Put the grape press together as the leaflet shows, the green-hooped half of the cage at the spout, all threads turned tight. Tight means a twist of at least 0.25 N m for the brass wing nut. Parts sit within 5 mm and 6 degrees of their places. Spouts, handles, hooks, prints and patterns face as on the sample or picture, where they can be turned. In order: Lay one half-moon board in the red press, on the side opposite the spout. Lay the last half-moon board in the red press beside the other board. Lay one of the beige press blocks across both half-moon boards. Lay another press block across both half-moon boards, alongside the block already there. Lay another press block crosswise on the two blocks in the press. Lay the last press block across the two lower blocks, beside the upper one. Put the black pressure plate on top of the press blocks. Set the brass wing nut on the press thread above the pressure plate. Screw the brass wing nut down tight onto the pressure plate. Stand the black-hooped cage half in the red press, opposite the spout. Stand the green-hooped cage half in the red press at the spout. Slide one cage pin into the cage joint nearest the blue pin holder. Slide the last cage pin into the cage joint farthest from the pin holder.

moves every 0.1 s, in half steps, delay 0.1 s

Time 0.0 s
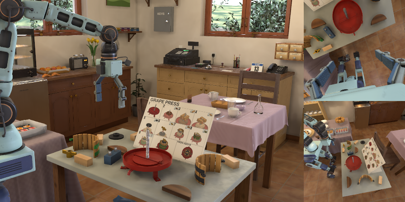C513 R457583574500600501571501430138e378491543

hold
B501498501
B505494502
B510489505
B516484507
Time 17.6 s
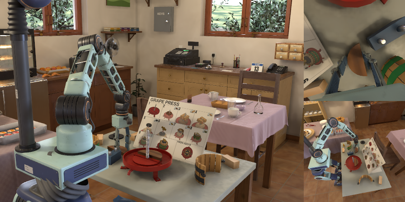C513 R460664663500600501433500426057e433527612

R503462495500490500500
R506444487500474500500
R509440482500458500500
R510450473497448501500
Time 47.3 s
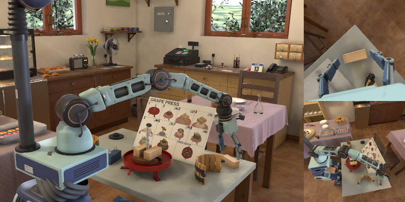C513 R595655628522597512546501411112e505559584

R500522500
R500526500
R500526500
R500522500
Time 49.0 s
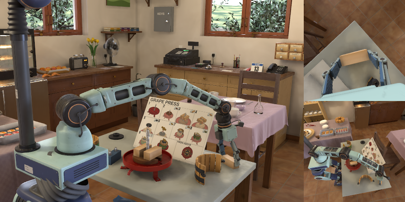C513 R595663628522597511546500411093e506564585

R495460492
R489436479500498500500
R475420468502496501500
R458416462499492502500
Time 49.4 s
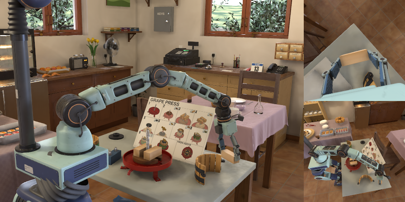C513 R594652625523597512547500412093e504555583

R442420461499488502500
R428430465499486502500
R417438470499486502500
R409446479498484503500
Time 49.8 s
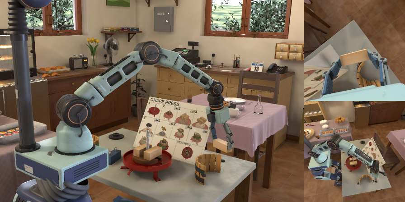C513 R580636617522597514554500416093e495531577

R402454486498484503500
R398462490498484503500
R398470498499484502500
R396476501499484502500
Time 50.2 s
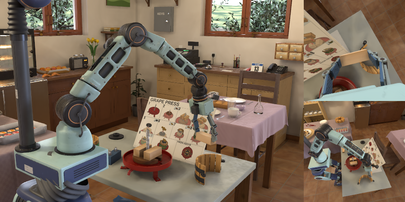C513 R559627614519597516564500423093e481513571

R395480503499484502500
R394484507499484502500
R392490511499484502500
R392494511499484502500
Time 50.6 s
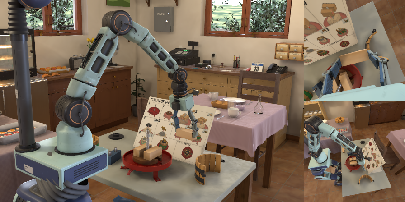C513 R536623615518597518573499431093e467502566

R393500509499484502500
R394506512499486502500
R398516512502490501500
R410524508502494501500
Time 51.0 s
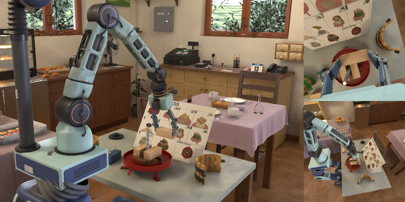C513 R513623617516597519580499440093e455496561

R433526505
R460526503499498502500
R483520501
hold
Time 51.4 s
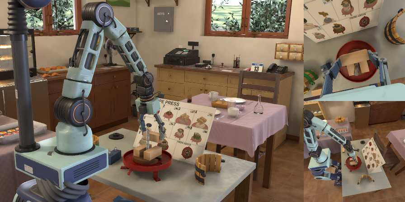C513 R501629618515597520581499441093e450495561

hold
hold
R498506496499500502500
R495514492498500503500
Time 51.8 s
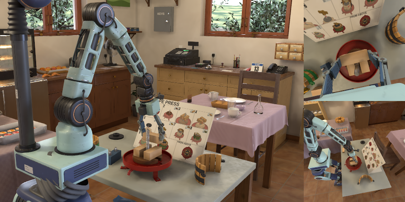C513 R500630618515597520581500441093e450496562

R495520492
R494518494
R496514495
R498510496
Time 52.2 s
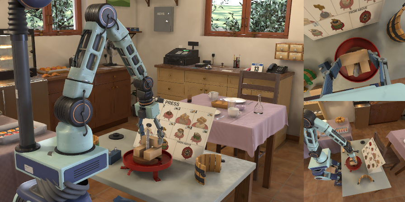C513 R499634616513597519581500441093e452496563

hold
R498504499
hold
hold
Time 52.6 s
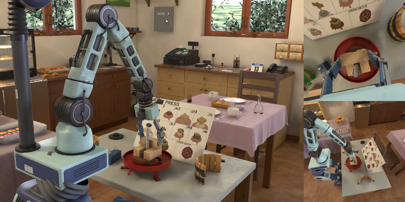C513 R499635616513597519581500441093e453497564

hold
R500500500499500502519
hold
hold
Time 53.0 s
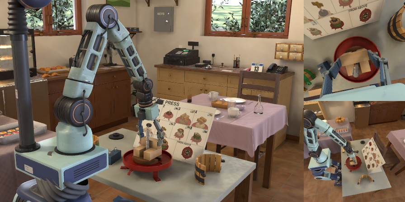C513 R499635616513597518581501441099e453497564

hold
R500498500
R500488500
R499474502
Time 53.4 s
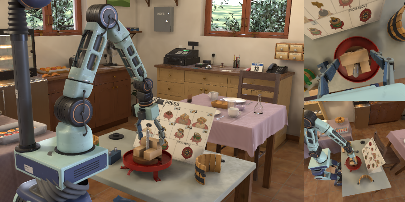C513 R499635616513597518581501441112e453497564

R496460510
R489450521
R468450539
R446456556499500502500
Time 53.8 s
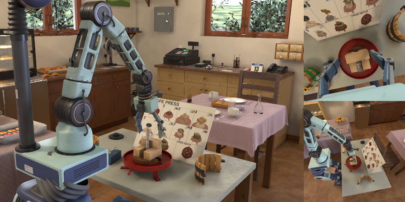C513 R497626619513597519581501441112e448495561

R425470557495500504500
R407486548492500505500
R396502532492498505500
R391514520493498507500
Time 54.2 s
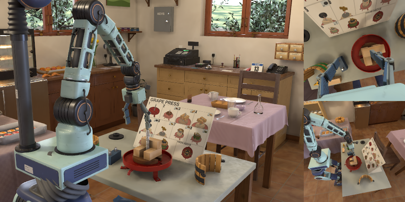C513 R479620630511598515581500441112e442494561

R391526508493500507500
R394532500493500507500
R394538493493500507500
R394542488493500507500
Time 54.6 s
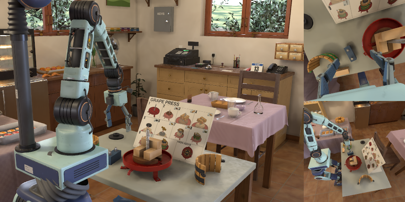C513 R456626631506599509581500441112e438494564

R400546487493500507500
R402550486493500507500
R404556485493500507500
R406560484493498507500
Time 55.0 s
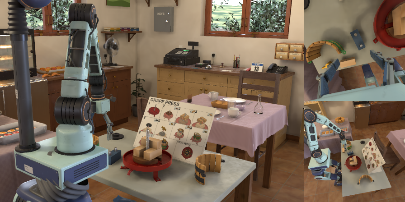C513 R434636628502600503581500441112e434496571

R419562487495498504500
R431562490498500503500
R458546495
R480532497
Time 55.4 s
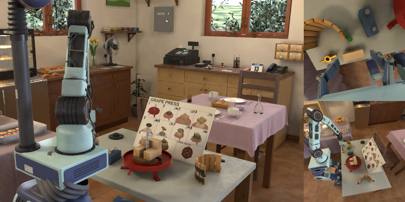C513 R418650625500600500581500441112e428502583

R493516500
hold
hold
hold
